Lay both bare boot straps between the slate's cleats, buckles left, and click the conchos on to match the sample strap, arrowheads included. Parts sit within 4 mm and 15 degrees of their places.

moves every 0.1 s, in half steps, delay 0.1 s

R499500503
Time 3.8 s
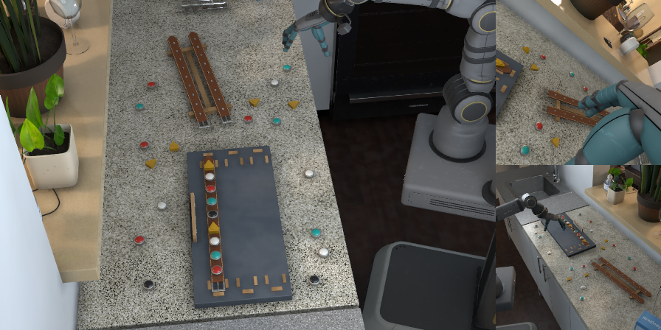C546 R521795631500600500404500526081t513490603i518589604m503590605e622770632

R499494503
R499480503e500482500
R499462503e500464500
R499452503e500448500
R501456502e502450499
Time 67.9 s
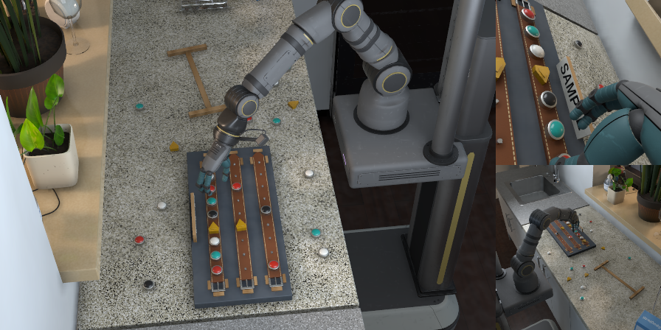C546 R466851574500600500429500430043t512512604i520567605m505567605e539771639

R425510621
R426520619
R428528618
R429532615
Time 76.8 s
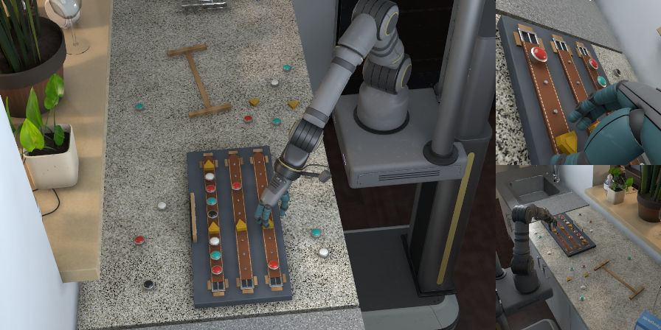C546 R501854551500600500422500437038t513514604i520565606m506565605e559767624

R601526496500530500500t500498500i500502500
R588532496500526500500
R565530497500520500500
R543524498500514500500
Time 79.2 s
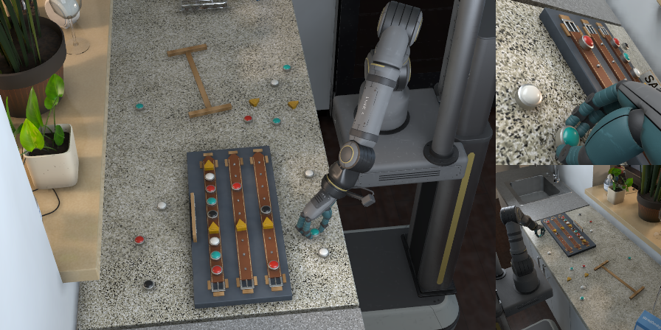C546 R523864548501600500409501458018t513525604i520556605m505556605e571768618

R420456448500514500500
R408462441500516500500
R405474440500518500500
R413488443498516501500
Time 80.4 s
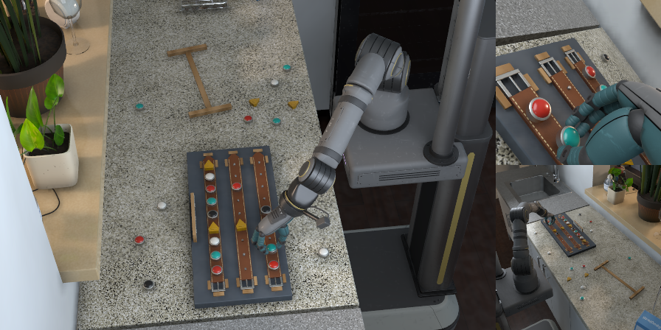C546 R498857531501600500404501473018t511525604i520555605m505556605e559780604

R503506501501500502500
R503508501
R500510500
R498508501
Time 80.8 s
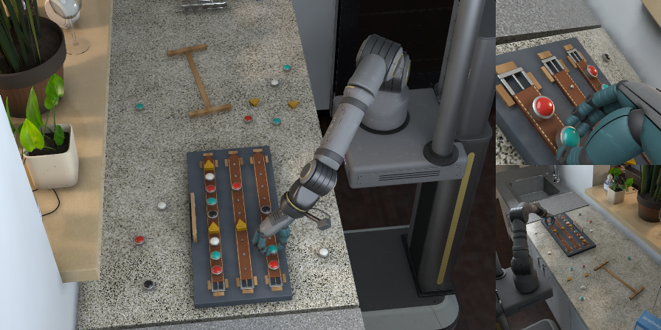C546 R499858531500600500404500473019t512524604i520555605m505556605e559780604

R499508503
hold
R499504503t501510498
Rt501511497i499495499m500495498
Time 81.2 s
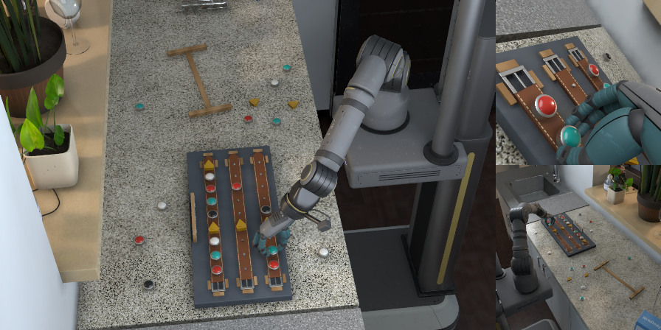C546 R499859531500600500404500473019t512524604i520555605m505555605e559781604

Rt501512497i499494499
hold
hold
R499498503
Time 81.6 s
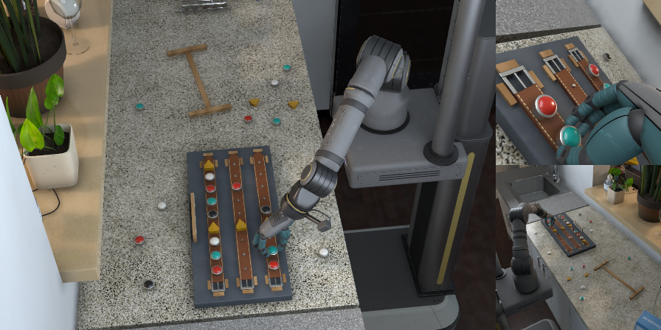C546 R499859531500600500404500473018t512524604i520555605m505555604e559781604

R499494503
R499490503
R499488503
hold
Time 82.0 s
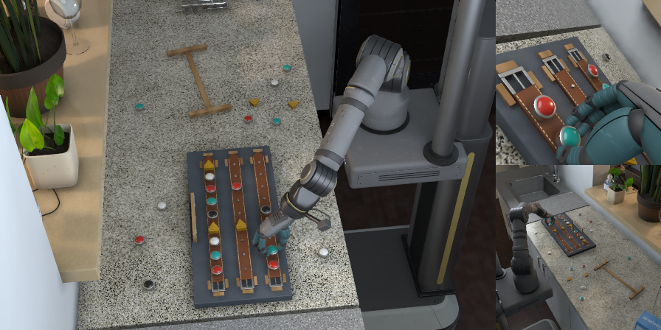C546 R499858531500600500404500473018t512524604i520555605m505555604e559781604

R498494501
hold
hold
hold
R498502505
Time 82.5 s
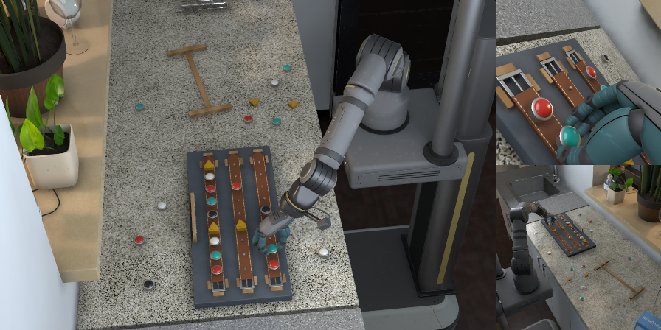C546 R499857531500600500404500473018t512524604i520555605m505555604e559780604

R498504505
R498506505
R499508503
R498508501
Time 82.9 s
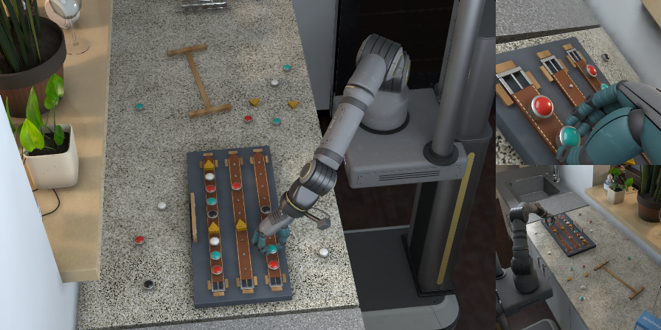C546 R499858532500600500404500473018t512524604i520555605m505555604e559780604

R498508501
Rt502512497i498493498
R499502503497500499500
R499500503
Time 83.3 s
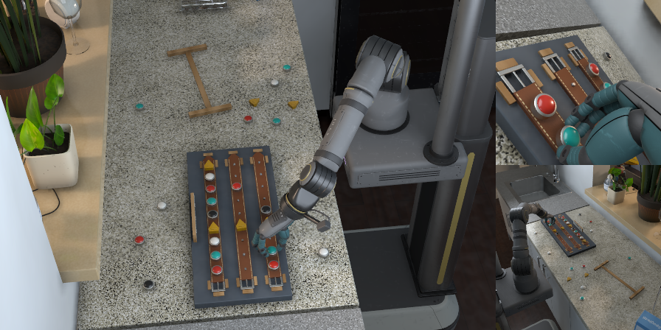C546 R499859532500600500404500473018t512524604i520555605m505555604e559781604

hold
R499500503500500500500
Rt501509498i499495499m500496499
Rt500503500i500498500m500499500
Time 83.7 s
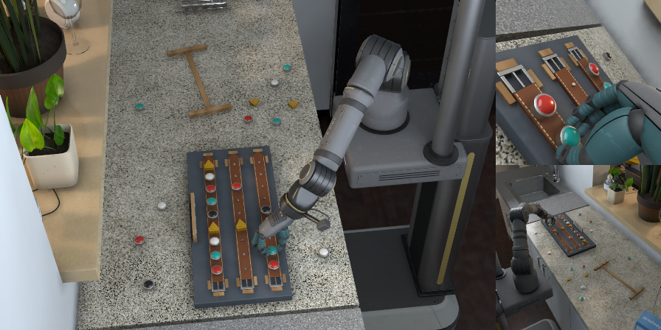C546 R499859532500600499404500473018t512524604i520555605m505555604e559781604

R499498503t500499500i500501500m500501500
Rt500499500i500501500m500501500
Rt500498500i500502500m500502500
Rt500498500i500502500m500502500
Rt500494500i500505500m500505500
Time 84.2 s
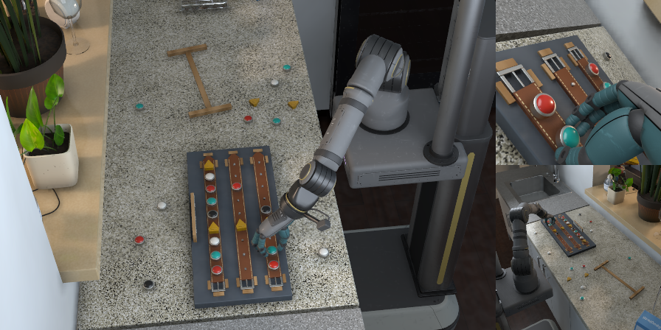C546 R499859532500600500404500473022t512522604i520557606m505557605e559780604

hold
hold
R503484501500498500500i500502500m500502500
R512470501500496500500t500498500
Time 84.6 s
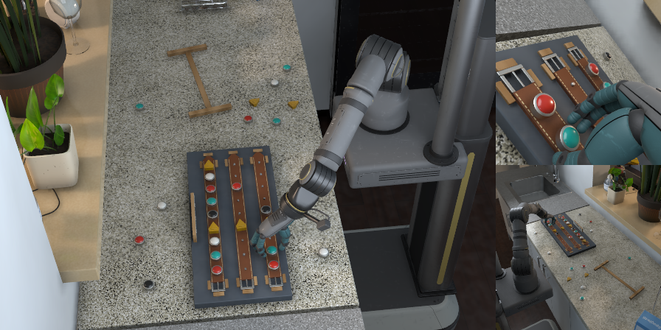C546 R499859532500600500404500473031t512518604i520562606m505561605e559780604

R536460506500488500500t501496500i500503500m500503500
R564466511500478500500t501498500i500502500m500502500
R592486514500470500500t500496500i500504500m500504500
R608506515500464500500t500497500
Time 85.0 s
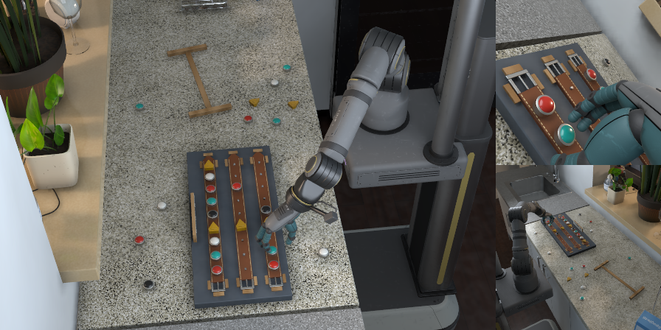C546 R504854532500600500406500467037t513514604i520565606m505564605e562776608

R607524513500464500500
R596532514500468500500
R571532512502476499500
R550526508501484497500
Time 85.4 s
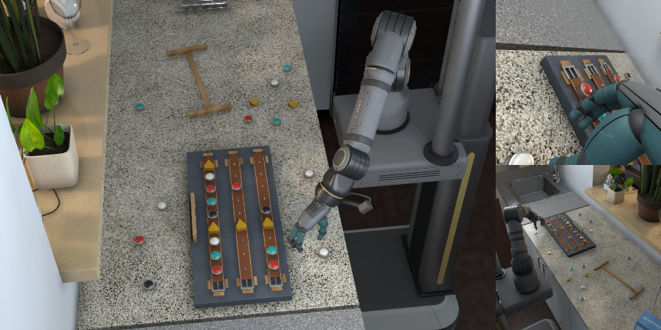C546 R522857534499600499414499448043t513512604i520567606m505567605e568771614

R524514505501490497500
hold
hold
R499500503
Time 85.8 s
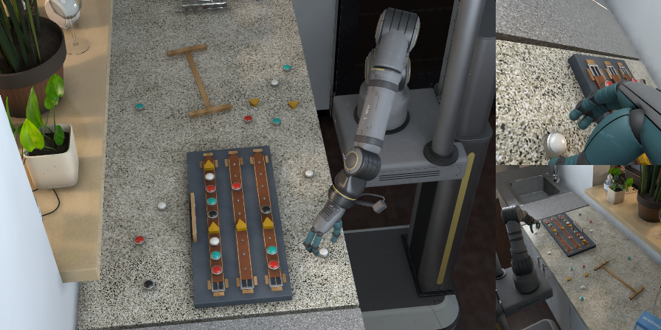C546 R528860535500600500419500442043t513512604i520567606m505567605e570770615

hold
hold
R498508501
R498518501498502501500t500502500i500497500m500498500
R498526501t500505500i500498500
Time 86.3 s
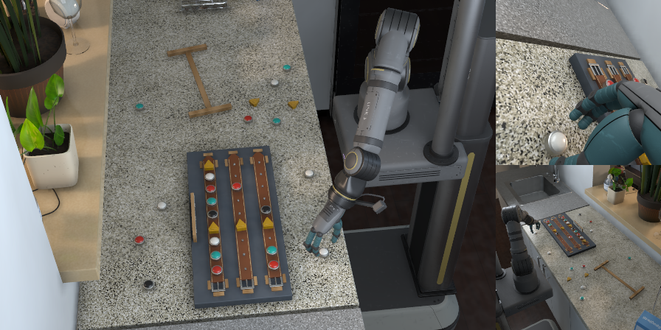C546 R528861535500600500419500442043t513512604i520567606m505567605e570770615

R498526501t500503500i500498500
R498520501t500507500i500493500m500494500
R498514501t500511500i500488500m500489500
Rt500511500i500487500m500488500
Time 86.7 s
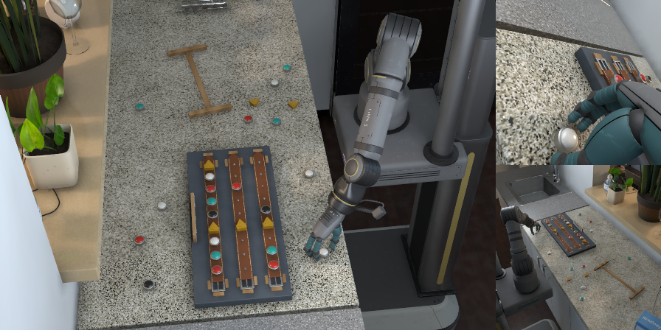C546 R528865535500600499418500442032t513517605i520562606m505563605e570772612

R499502503t500506500i500493499m500493500
Rt500499500
Rt500505498i499496499m500499499
Rt501510497i499494498m500496498
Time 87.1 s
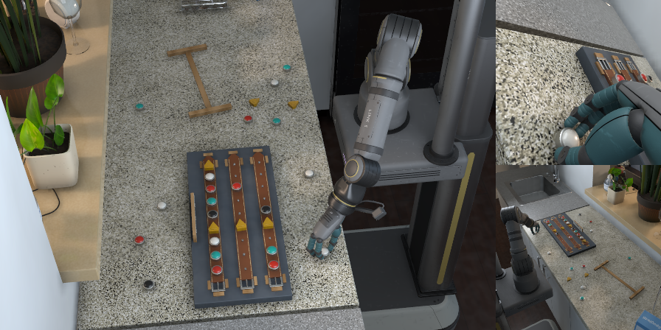C546 R529866535500600499418500442020t513522605i520554605m505555606e570772612

R497500503t501514496i499492498m500494498
R491490504
R478478505
R452462511m500494498
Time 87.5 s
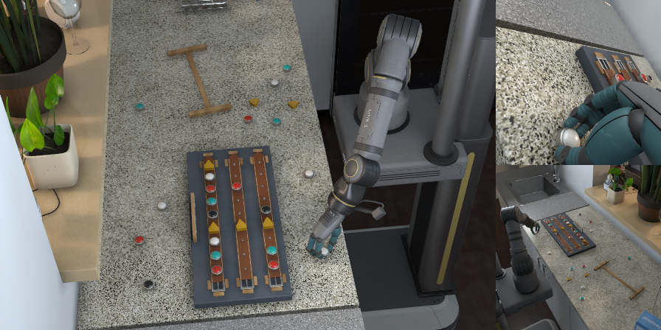C546 R528866535500600499418500442018t513523604i520553605m505554605e570772612

R429452517
R404444521
R394444523
R391462525
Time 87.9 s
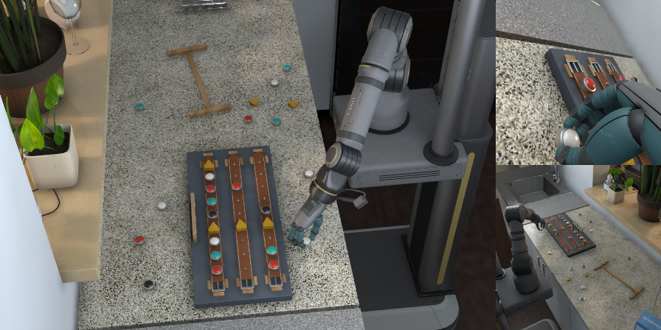C546 R518858537500600499418500442018t512523604i521553605m505554605e565770616

R397488524
R420510518
R447520513
R475516507
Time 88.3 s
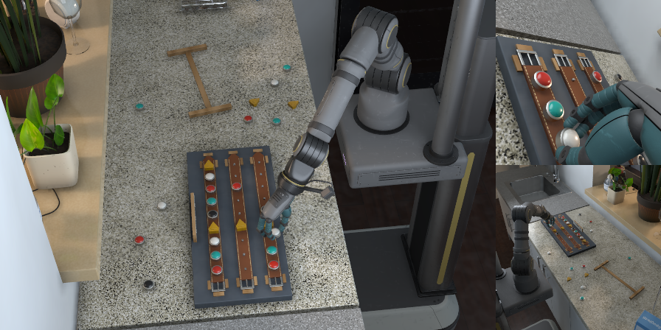C546 R499855541500600500418500442018t512523604i521553605m505554605e557771617

hold
hold
hold
R498502501500498500500
R500506500
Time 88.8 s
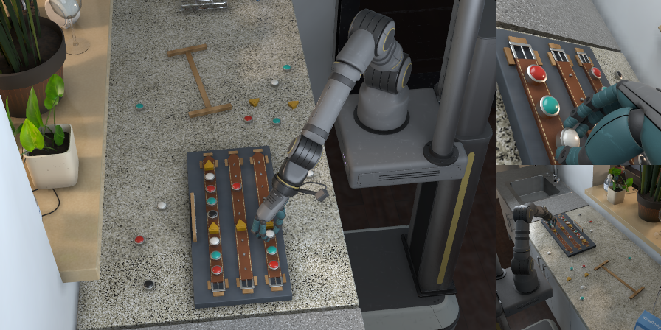C546 R497857541500600499418500442018t512523604i521553605m505554605e556772616

R500510500502498499500t502513496m500494497
R501510502
R499508503
R499506503
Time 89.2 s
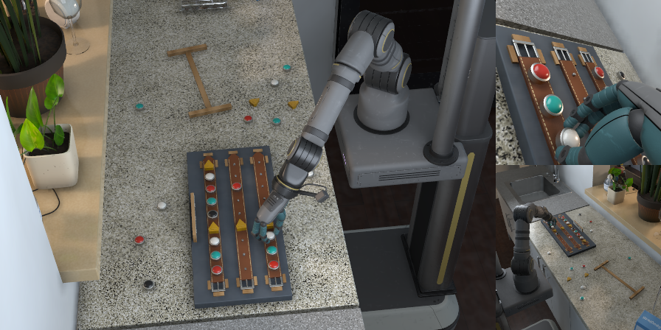C546 R498858541500600500419500441018t513523604i521553606m505554605e555773616

R499504503
hold
hold
Rt501507499i499496499m500497499
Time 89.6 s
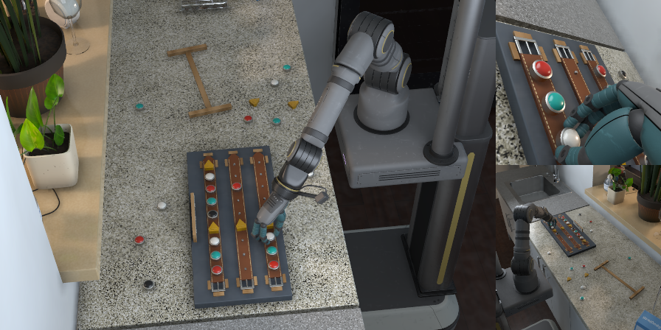C546 R497859541500600500419500441018t513523604i521553606m505554605e555773615

R499498503t500499500i500499500m500499500
Ri500501500m500501500
Rt500499500i500502500m500502500
Rt500499500i500503500m500503500
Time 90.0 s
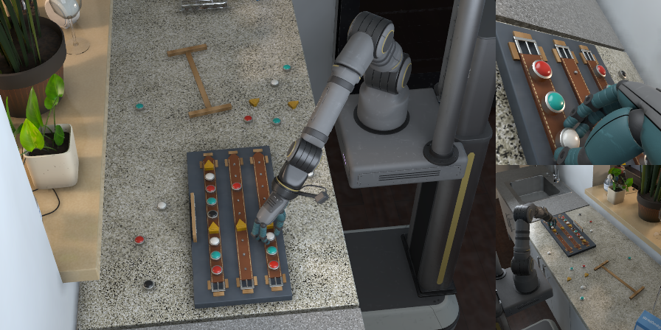C546 R497859541500600500419500441020t513521604i521554606m505555605e555773615

Rt500498500i500503500m500503500
Rt500494500i500508500m500506500
Rt500496500
R497494503t500498500i499503499m500502500
